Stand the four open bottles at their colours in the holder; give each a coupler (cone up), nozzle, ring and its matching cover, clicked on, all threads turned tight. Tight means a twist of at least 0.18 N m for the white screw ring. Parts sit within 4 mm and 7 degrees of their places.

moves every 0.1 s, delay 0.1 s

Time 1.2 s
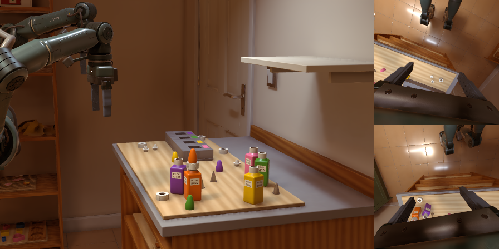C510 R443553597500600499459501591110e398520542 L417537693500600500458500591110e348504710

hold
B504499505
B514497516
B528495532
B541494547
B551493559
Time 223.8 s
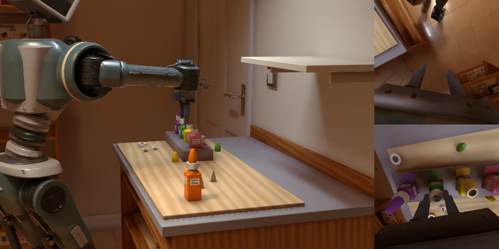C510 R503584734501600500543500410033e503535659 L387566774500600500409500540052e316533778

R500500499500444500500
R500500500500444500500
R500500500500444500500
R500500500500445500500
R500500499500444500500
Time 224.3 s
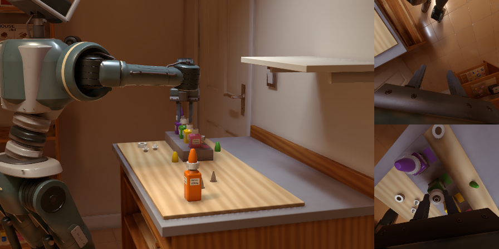C510 R503584734500600500600500490033e503534659 L387566774500600500409500540052e316533778

R500500499500444500500
R500500499500445499500
R500500500500444499500
R500500500500444500500
R500500500500444500500
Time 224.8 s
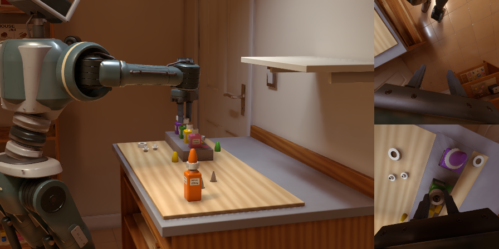C510 R503584734500600500560500580033e503534659 L387566774500600500409500540052e316533778

R500500500500444500500
R500500500500443500500
R500500500500444499500
R500500500500443499500
R500500500500444500500
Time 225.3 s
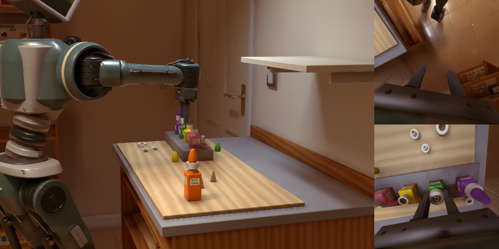C510 R503584734500600500462500593033e503533659 L387566774500600500409500540052e316533778

R500500500500445500500
R500500500500444499500
R500500499500447499500
R500500499500466500500
hold
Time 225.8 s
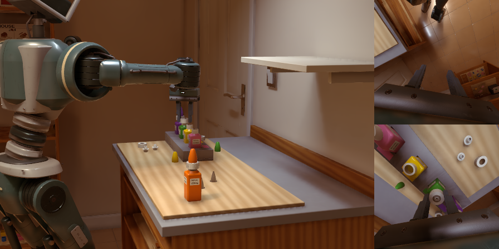C510 R503584734500600500402500522033e503532659 L387566774500600500409500540052e316533778

R500500500
R500500500499500500500
hold
R500500500500504500510
R500500500500523500500
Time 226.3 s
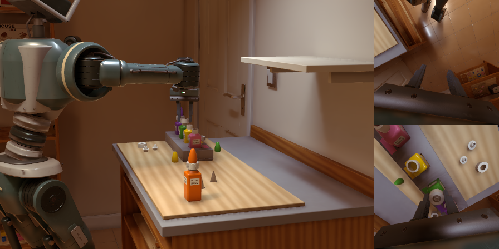C510 R503584734500600500402500518033e503532659 L387566774500600500409500540052e316533778

R500500500500544501500e500498501
R499500500500554501500
R500500500500556500500
R500500499499556500500
R500500500500556501500
